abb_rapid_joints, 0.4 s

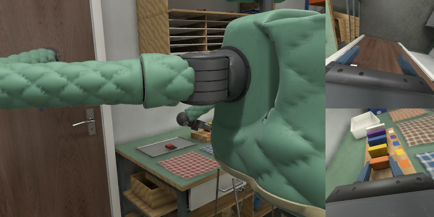R joints 84 40 -117 87 46 -111 -38, 821 -457 872, 2 -91 -42, -100 -2 0, 49. L joints 93 66 -84 102 93 -98 36, 755 467 1159, 0 0 -100, 0 100 0, 110. Torso joints 736. Base. Camera -430 707 1346, 82 -54 -19, -56 -83 -6
T_ROB_R: MoveAbsJ [84.5,40.3,-117.4,87.4,45.9,-110.9,-37.8], vmax, fine, tool0;
T_ROB_R: g_MoveTo 48.9;
T_ROB_L: MoveAbsJ [92.7,66.4,-83.8,101.9,92.6,-97.9,35.7], vmax, fine, tool0;
T_ROB_L: g_MoveTo 110.0;
Set_torso [736.2];
Set_base [0.0,0.0,0.0];

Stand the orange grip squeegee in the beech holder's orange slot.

T_ROB_R: MoveAbsJ [84.5,40.3,-117.4,87.4,45.7,-110.9,-37.5], vmax, fine, tool0;
T_ROB_R: g_MoveTo 73.2;
Set_base [0.1,0.2,0.0];
